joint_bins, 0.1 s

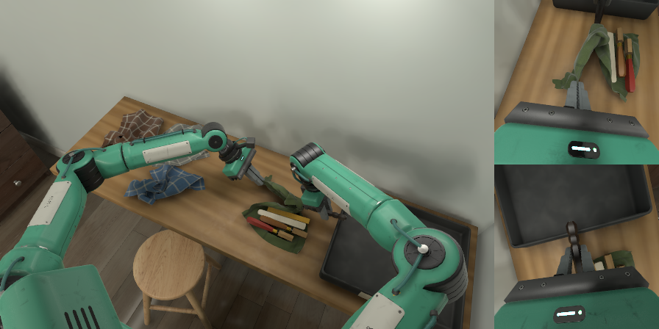R joints 109 20 -122 83 -81 89 -30, 654 -188 67, -3 -42 -91, -100 6 0, 18. L joints 73 32 -76 84 102 -59 -48, 682 36 44, 8 -68 -73, -100 -2 -9, 2. Torso joints 576. Base. Camera 133 -191 927, 53 26 -80, 44 -90 0

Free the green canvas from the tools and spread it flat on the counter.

128 128 128 128 128 128 128 0 128 128 128 128 128 128 128 0 128 128 128 128
